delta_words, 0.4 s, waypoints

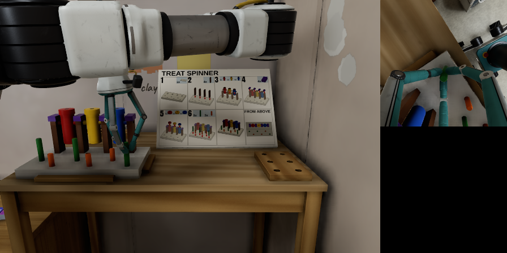R -166 211 623, 10 99 4, -90 11 -42, 9, tips 0 -10 199, 10 5 199, -11 6 199. Camera 287, 0 24 97, 100 1 0

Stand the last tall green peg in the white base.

R up 4 tipaway 0 open 6t500496500i503502500m497501500
